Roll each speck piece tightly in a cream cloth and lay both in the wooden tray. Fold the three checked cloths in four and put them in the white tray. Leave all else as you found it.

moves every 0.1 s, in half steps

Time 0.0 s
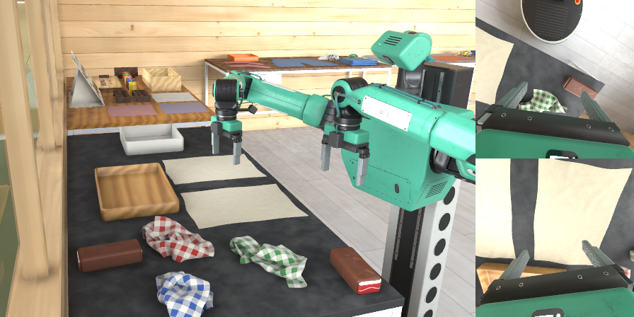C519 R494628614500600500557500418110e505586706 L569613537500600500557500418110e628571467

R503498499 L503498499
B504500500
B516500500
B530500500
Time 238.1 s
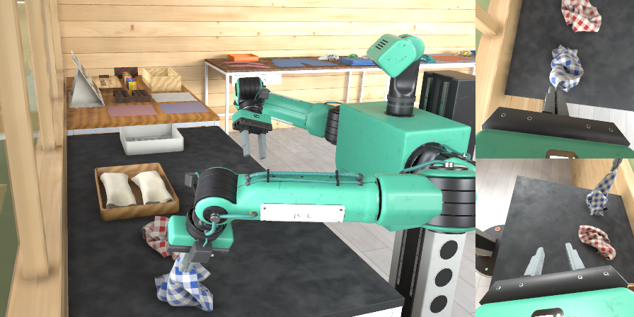C519 R515612574508576435416471455044e514598698 L479625451471587539594520526002e589576429

L518398542487502502500e509446517
L521398544487502502500e511446517
L525400546486502504500e508446518
L527400550486504504500e512446520
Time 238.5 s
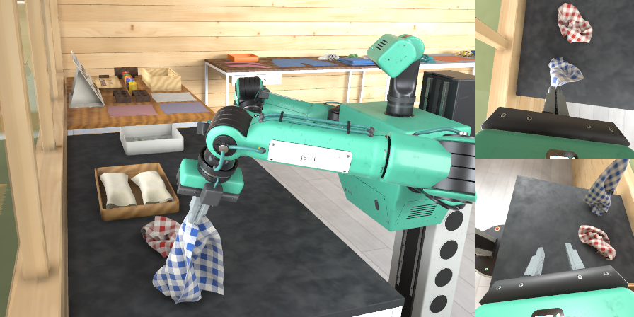C519 R515612574508576435416471455044e514598698 L482604460469590530594524523002e592564432

L534404551486504504500e512446523
L538408551487502502500
L543410554487502502500
L548412554487502502500
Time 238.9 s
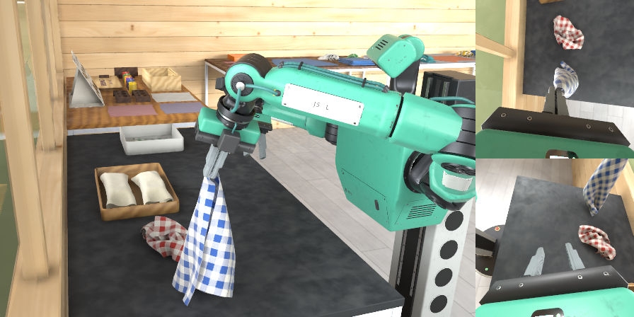C519 R515612574508576435416471455044e514598698 L489585470468592522594528519002e596554436

L553416557487504502500e521450523
L555424561488504500500e523452524
L559436563490504501500e524458523
L561450564492504502500
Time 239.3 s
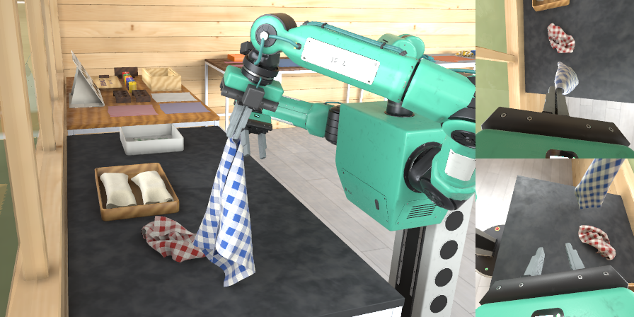C519 R515612574508576435416471455044e514598698 L500569483467593515594531515002e602544440

L562458562494504503500
L564464561495502502500
R503498499 L565470559495502502500e527474513
L566474562495504502500e529474514
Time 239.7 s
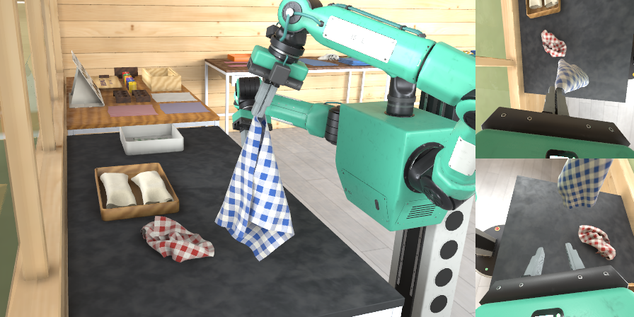C519 R515612574508576435416471455044e514598698 L513562495465593511593534512002e608538443

L565478559e525478512
L560484552497502501500e522484510
L550492542e518488508
L541496534500502500500
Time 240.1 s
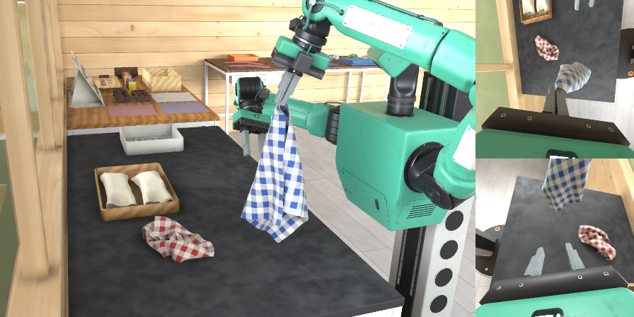C519 R515612574508576435416471455044e514598698 L525558506464593509593535509002e614534445

L529496523500504500500
L518496512
L510498506
hold
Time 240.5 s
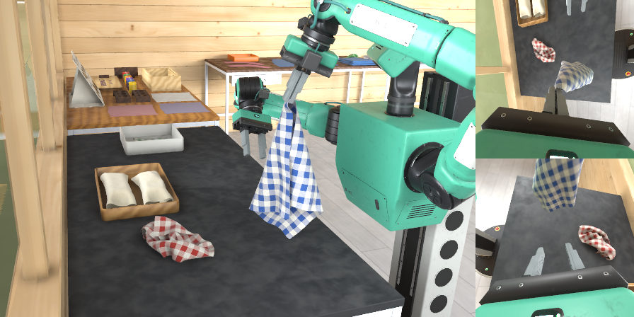C519 R515612574508576435416471455044e514598698 L529558510465593510593535508002e615534445

hold
hold
hold
hold
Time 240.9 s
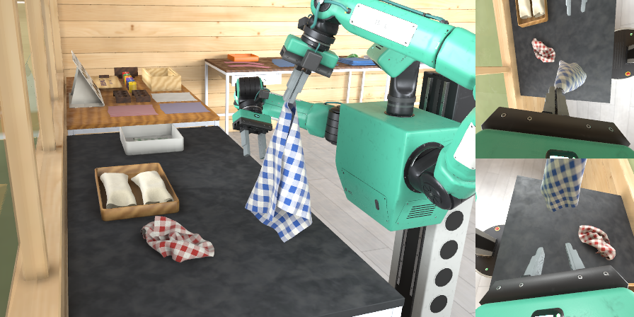C519 R515612574508576435416471455044e514598698 L529558510465593510593535508002e615534445

hold
L504500497
hold
hold
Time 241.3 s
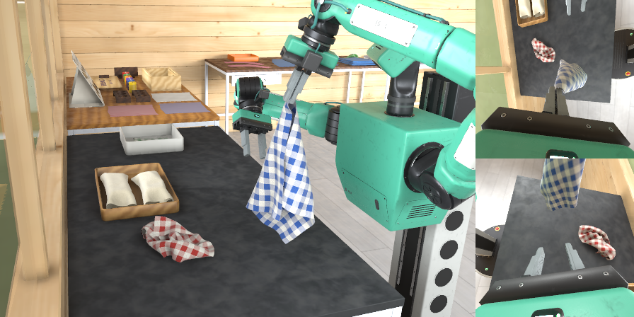C519 R515612574508576435416471455044e514598698 L529558510465593510593535508002e615534445

hold
hold
hold
hold
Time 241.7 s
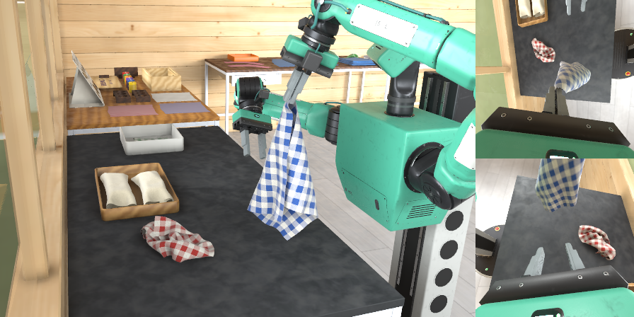C519 R515612574508576435416471455044e514598698 L529558510465593510593535508002e615534445

hold
hold
hold
hold
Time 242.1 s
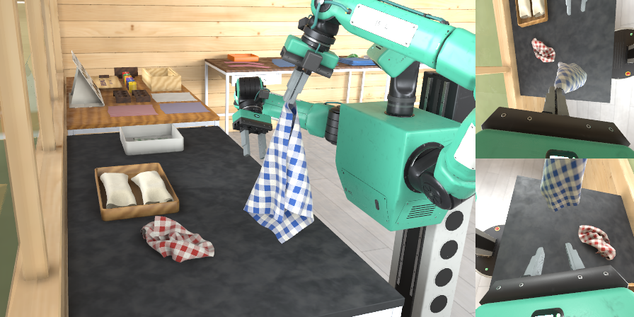C519 R515612574508576435416471455044e514598698 L529558510465593510593535508002e615534445

hold
hold
hold
hold
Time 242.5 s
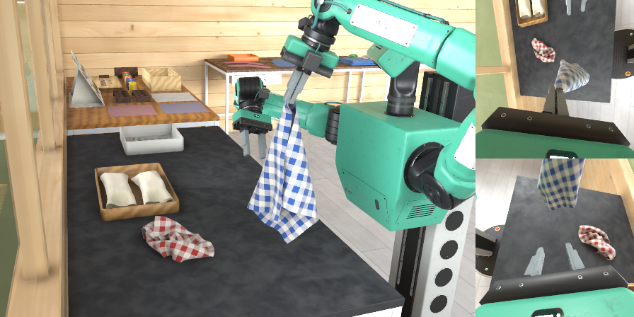C519 R515612574508576435416471455044e514598698 L529558510465593510593535508002e615534445

hold
hold
hold
hold
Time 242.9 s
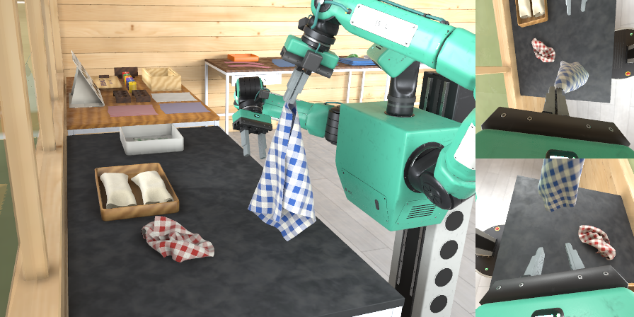C519 R515612574508576435416471455044e514598698 L529558510465593510593535508002e615534445

hold
hold
hold
hold
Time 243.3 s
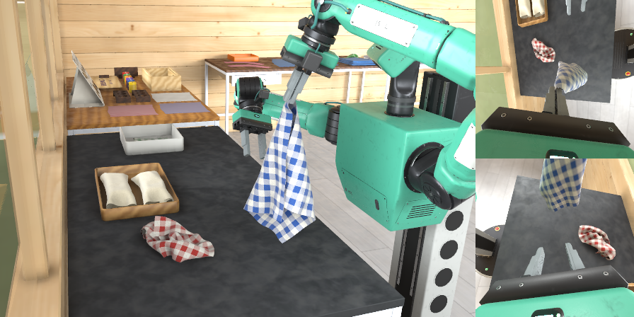C519 R515612574508576435416471455044e514598698 L529558510465593510593535508002e615534445

hold
hold
hold
hold
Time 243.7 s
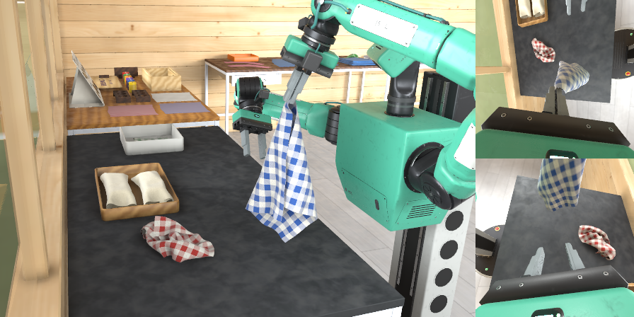C519 R515612574508576435416471455044e514598698 L529558510465593510593535508002e615534445

hold
hold
hold
hold
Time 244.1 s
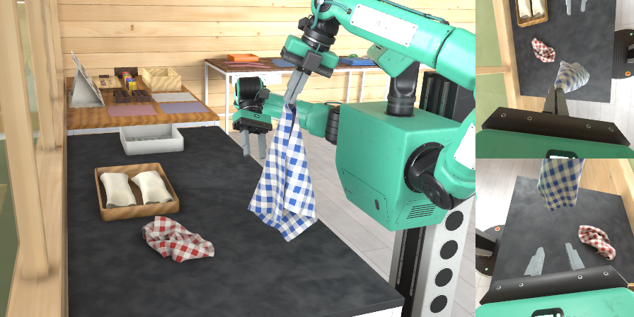C519 R515612574508576435416471455044e514598698 L529558510465593510593535508002e615534445

hold
hold
hold
hold
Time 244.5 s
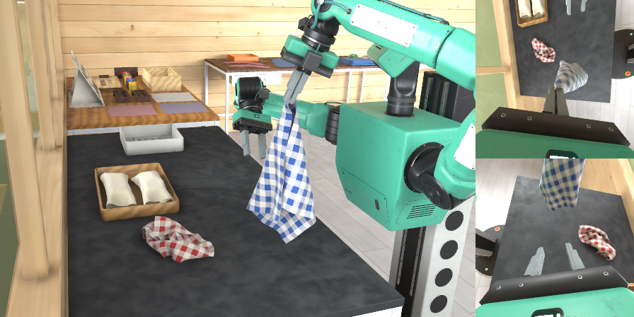C519 R515612574508576435416471455044e514598698 L529558510465593510593535508002e615534445

hold
hold
hold
hold
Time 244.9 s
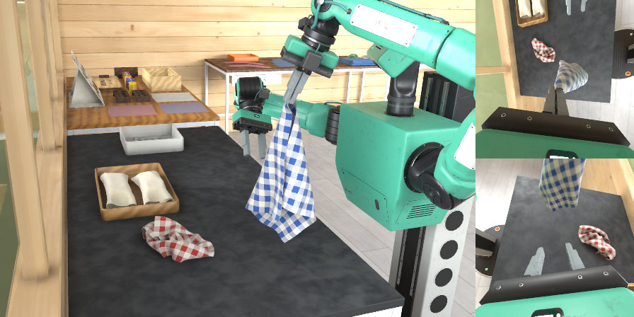C519 R515612574508576435416471455044e514598698 L529558510465593510593535508002e615534445

hold
hold
hold
hold
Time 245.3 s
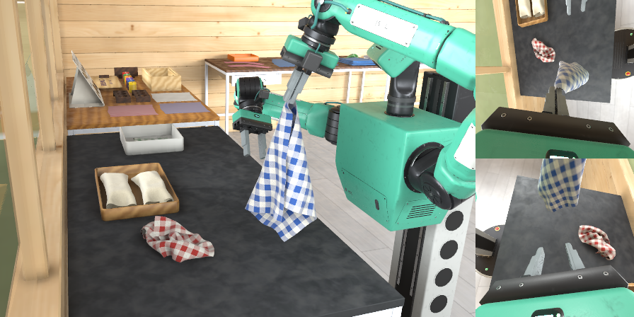C519 R515612574508576435416471455044e514598698 L529558510465593510593535508002e615534445

hold
hold
hold
hold
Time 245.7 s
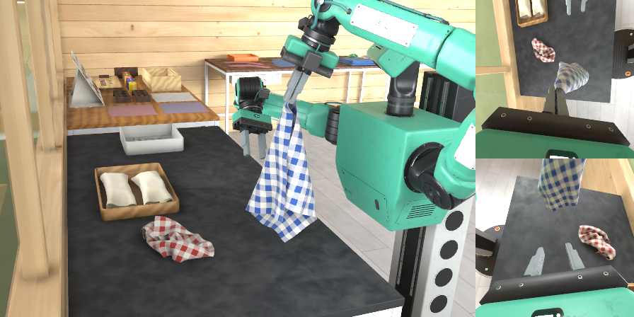C519 R515612574508576435416471455044e514598698 L529558510465593510593535508002e615534445

hold
hold
hold
hold
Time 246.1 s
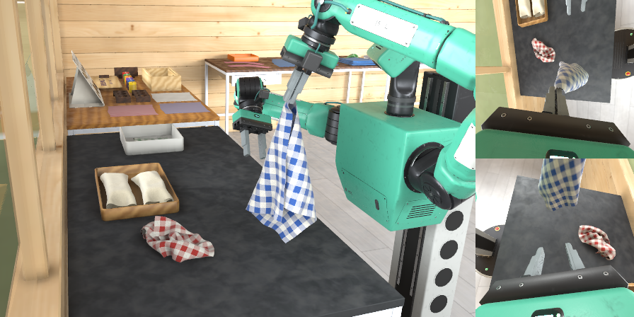C519 R515612574508576435416471455044e514598698 L529558510465593510593535508002e615534445

hold
hold
hold
hold
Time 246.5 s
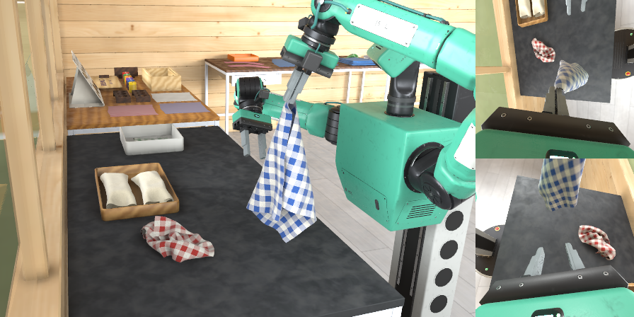C519 R515612574508576435416471455044e514598698 L529558510465593510593535508002e615534445

hold
L503498502499502502500
R503498499498500499500 L504498500497506501500
R504500497 L503498499496510503500
R505500496497502498500 L503498499495516502500
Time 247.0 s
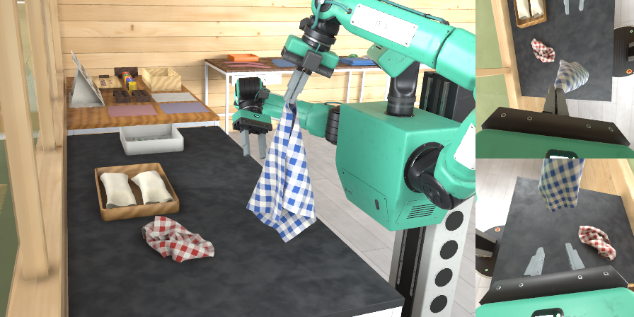C519 R515612574509575435415471455044e514598698 L529558510464593510593535504002e615534445

R507500492497502496500 L503498499492522502500
R507500492496500495500 L504498497491528504500
R506500490496500495500 L504498497488532505500
R506500490496502495500 L504498497488536505500e494508494
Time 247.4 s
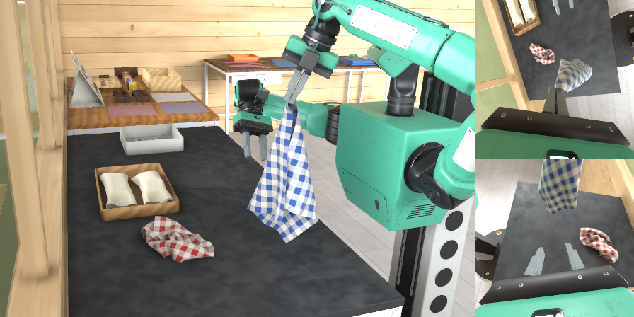C519 R516612573510574433414472456044e514599698 L529558509464593510592537487002e614536443

R507500488496502495500 L504498497486536504500
R509502489496502495500 L505498498488536505500
R509502489494500494500 L505500498488536505500
R507500488494500494500 L504500497488538505500
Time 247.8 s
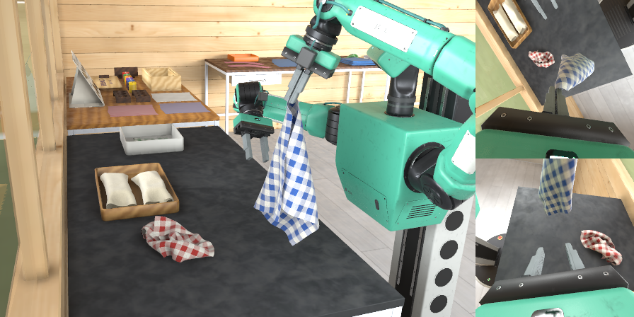C519 R517613570512571430413474459044e513600697 L530558509464593512583537458002e613538442

R507500488494502494500 L504498497486538504500
R508500486496502495500 L504498497486536504500
R509502489496500495500e496500495 L504498500488536505500e494506494
R507500488494500494500 L505498498488536505500
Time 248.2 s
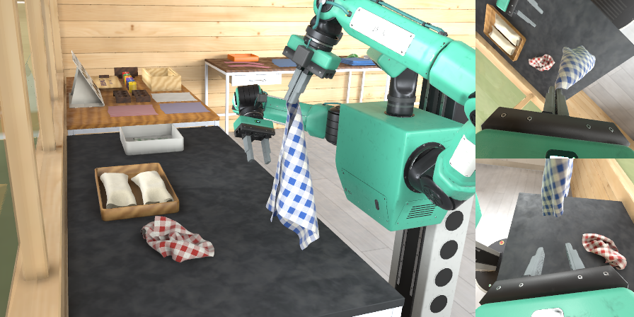C519 R518613567515568428411476460044e512601696 L530558509465593513567535434002e611540440

R509500489494502494500 L505498498488536505500
R510500487496502495500 L505500498488536505500
R508500486496502495500 L503500499488538505500
R508500486494500494500 L503498499488538505500
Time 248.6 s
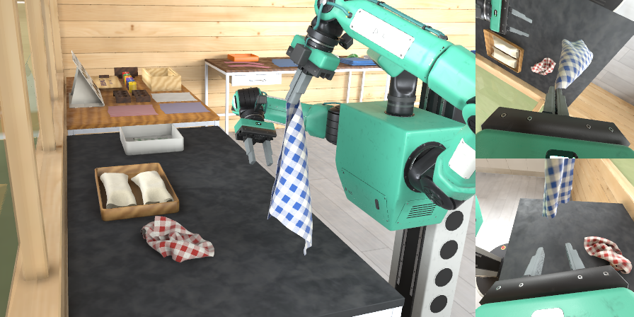C519 R519614564516564425410478462044e511601695 L530558508465593514546530416002e609543439

R508500486494500494500 L504498500488536505500
R508500486494502494500 L504498500487536507500e496508495
R509500484496502495500 L505498498487536507500
R509500484496500495500 L505498498488536505500
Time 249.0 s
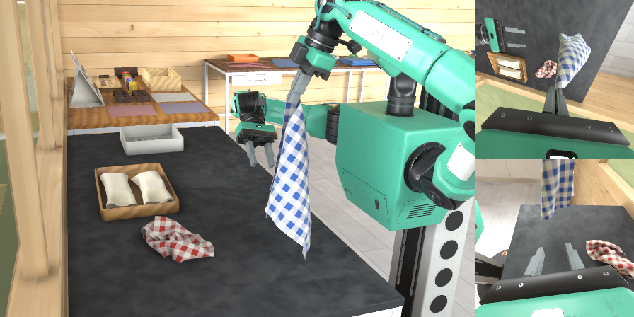C519 R521614561518561423409481463044e510603694 L531558508465592515521524405002e608545438

R509500484495500493500 L504498497490538506500
R507502488 L503500499490536506500
R507500492497500496500 L503498499494522503500
R504498497498500499500
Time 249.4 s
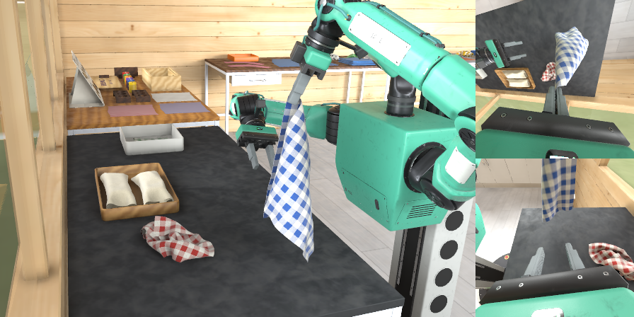C519 R522614559521558421408483464044e509604692 L531558508466592517498518402002e606547436

L503498502
R502498501
hold
hold
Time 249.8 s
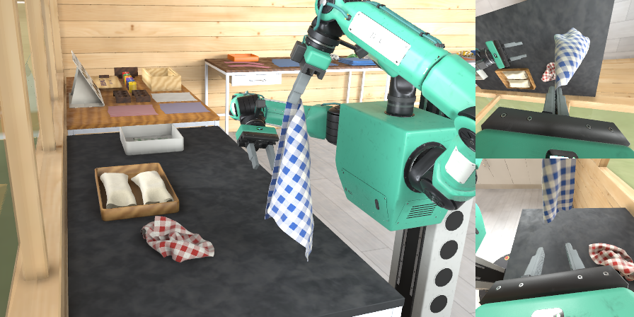C519 R522614559521558421408483464044e509604692 L531558508466592517498518402002e606547436

R503498499
L503498499499500502500
hold
hold
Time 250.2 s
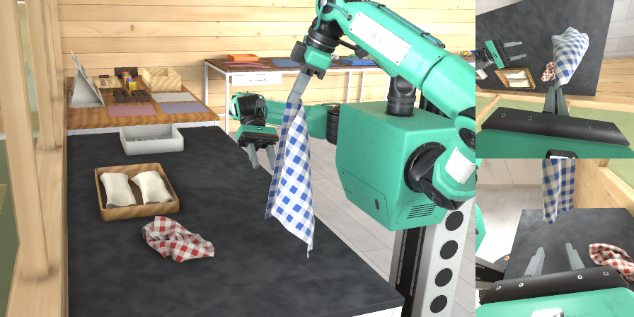C519 R522614558521558421408483464044e509604692 L531558508465592517498517402002e606547436

hold
R506500494498500499497 L503500502496516503500e500502500
R508500486496502495497 L504500500491530504500
R509500484494502494500 L505498498487536507500
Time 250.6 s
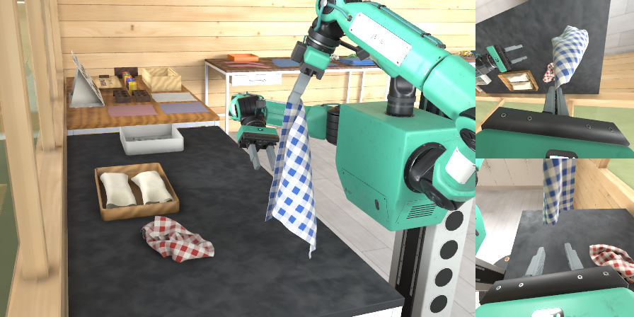C519 R522614557521556420408484464041e508605691 L531558508466592518487514402002e606548436

R509500484494500494500 L504498497489536508500
R509502484496500495500 L504498500490538506500
R509502484497502494500 L504498500490538506500
R510500483495502493500e492504489 L504498500489538508500
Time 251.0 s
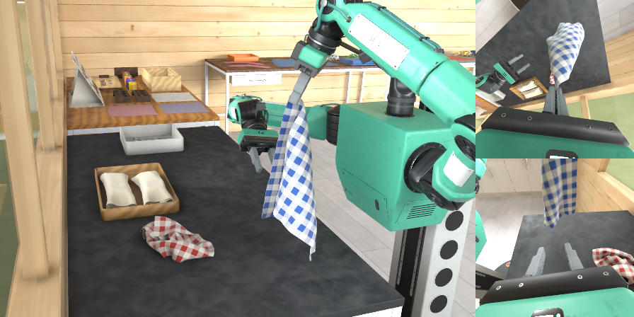C519 R524615554523553418407487466041e507606689 L531558507467592520461506408002e604550435

R510500483494500494500e492504489 L504498500489536508500
R510500483494500494500 L506498501489536508500
R510500483496500495500 L504500500490536506500e493508496
R510500483496500495500 L504500500490538506500
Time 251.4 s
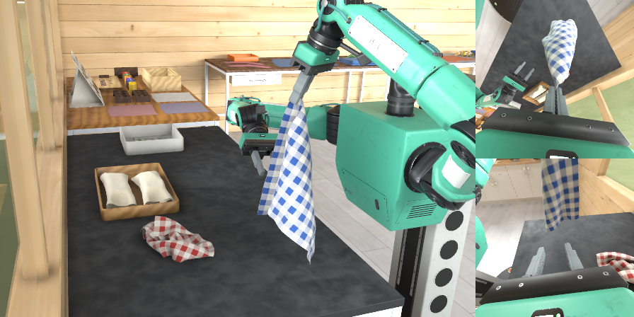C519 R525615550525549416406490466041e505607687 L532558507467592521439496421002e603552434

R510500483495500493500 L504498500491538509500
R511500481495502493500 L504498500491538509500
R511500481494502494500 L504498500491536509500
R511500481494500494500 L504498500492536507500
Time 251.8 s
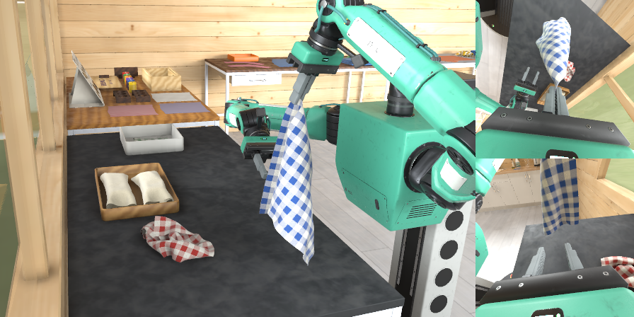C519 R527616546526544414406493467041e504609684 L532558507468592524420488441002e601555433

R511502481497500494500 L506498501491536509500e494508499
R509500480497500494500 L506498501491538509500
R511500481494500494500 L506498501491538509500
R511500481494500494500 L504498500492536507500
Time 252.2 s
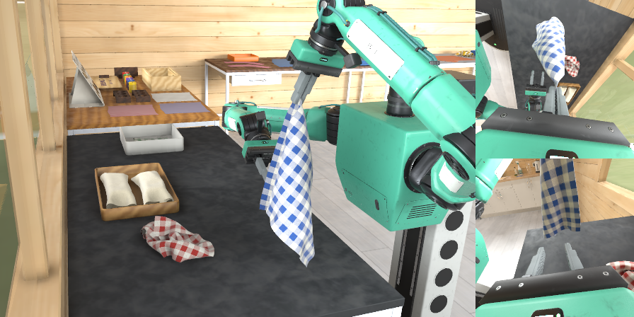C519 R529616542528540413406496467041e502611680 L533558507470592526408480465002e600557432

R511500481494500494500 L503500502491536509500
R509500480496500495500 L505500503492534510500e493510496
R510500483496502495500 L506498501493530508500
R508500486497502496500 L504496500494526506500
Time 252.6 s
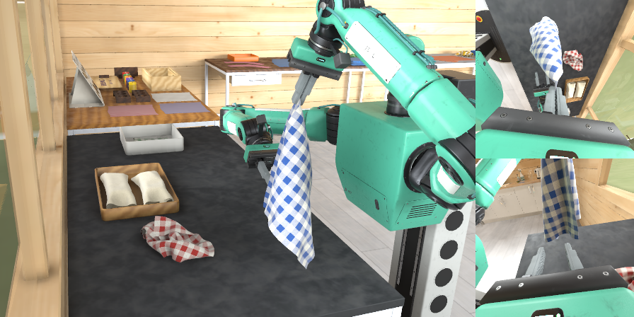C519 R530616537529536412405499468041e500612676 L534558507471591528404473489002e598559432

R508500490497500496500 L503498502497520505500
R504498493 L502500501498514503500
R505498496498500499500 L502500501499508502500
L503498502499504502500
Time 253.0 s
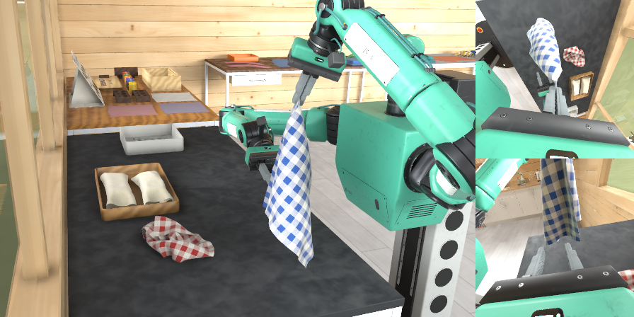C519 R531617536530535411405500468041e499613675 L534558507472591530404471500002e597560431

hold
hold
hold
hold
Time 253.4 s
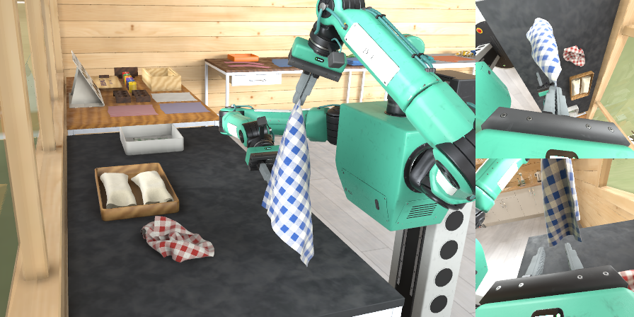C519 R531617536530534411405500468041e499613675 L534558507472591530405470501002e597560431

hold
hold
hold
hold
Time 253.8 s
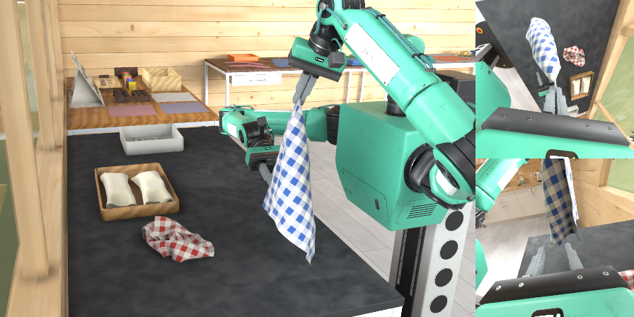C519 R531617536530534411405500468041e499613675 L534558507472591530405470501002e597560431

hold
hold
hold
hold
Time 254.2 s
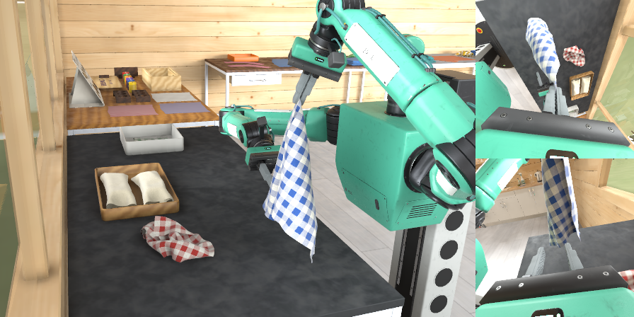C519 R531617536530534411405500468041e499613675 L534558507472591530405470501002e597560431

hold
hold
hold
hold
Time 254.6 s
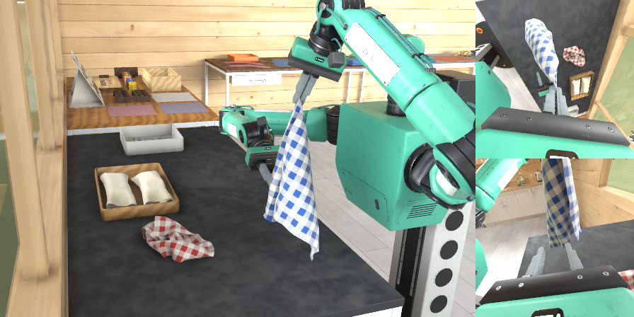C519 R531617536530534411405500468041e499613675 L534558507472591530405470501002e597560431

hold
hold
hold
hold
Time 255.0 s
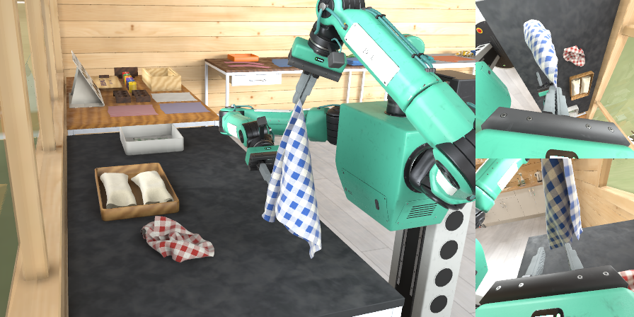C519 R531617536530534411405500468041e499613675 L534558507472591530405470501002e597560431

hold
R498500499500504500500
R493502496498508499497
R485504489496516500500e499484502
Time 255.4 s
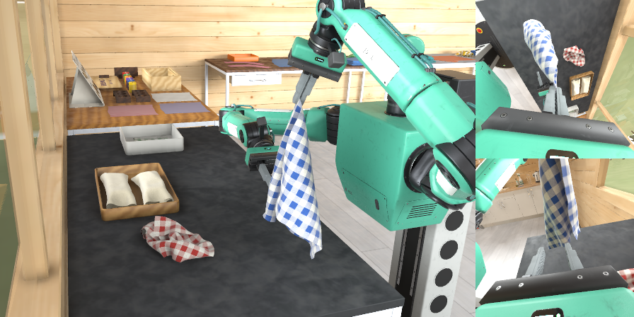C519 R530617535528534410404500471039e499612675 L534558507472591530405470501002e597560431

R479508484493524501500
R476510477491530500500
R474510472487532499496
R473510467485530498500
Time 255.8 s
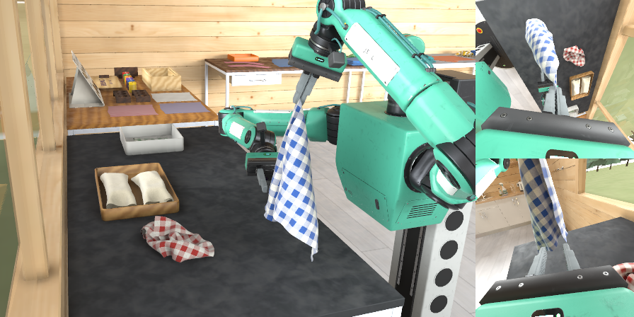C519 R525619530510528405401499490034e499616673 L534558507472591530405470501002e597560431

R473510462485526498500e501594453
R480510457489516499500
R489510455496508500496
R496508454
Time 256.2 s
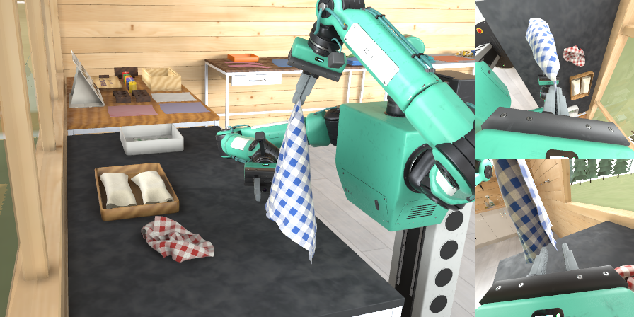C519 R520622522498521402400500502030e498631663 L534558507472591530404470501002e597560432

R500506459
R503504470
R504502481
R504500493
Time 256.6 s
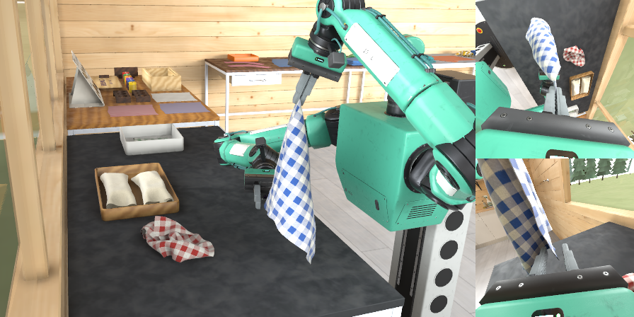C519 R520623514498521402400500502030e497634655 L534558507472591530405470501002e597560432

hold
hold
R502498501500500500470
L502498501
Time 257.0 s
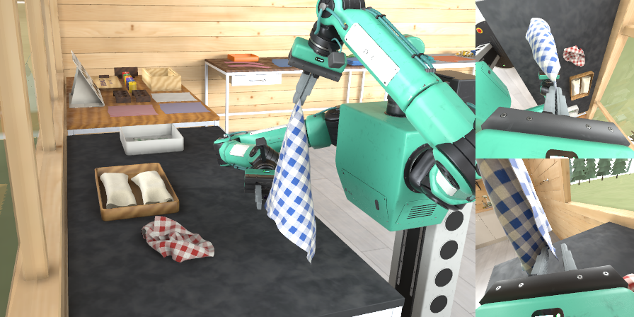C519 R520623514498521402400500502015e497634654 L534558507472591530405470501002e597560431

hold
hold
hold
hold
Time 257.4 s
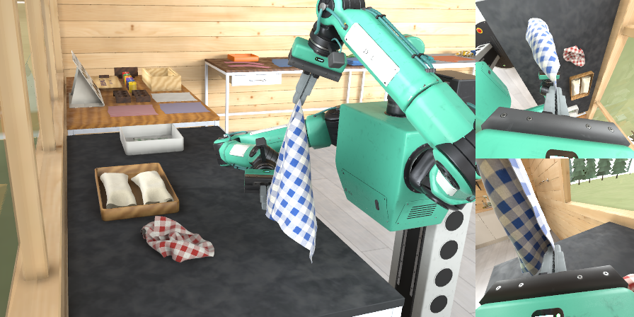C519 R520623514498521402400500502002e497634654 L534558507472591530405470501002e597560431

hold
hold
R501500503e499496506
Re499496506
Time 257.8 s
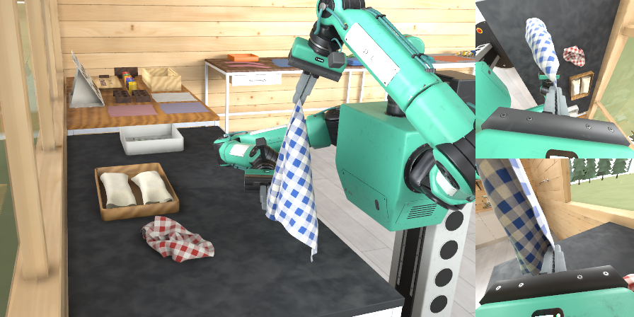C519 R520623514498521402400500502002e497634654 L534558507472591530405470501002e597560431

hold
hold
hold
hold
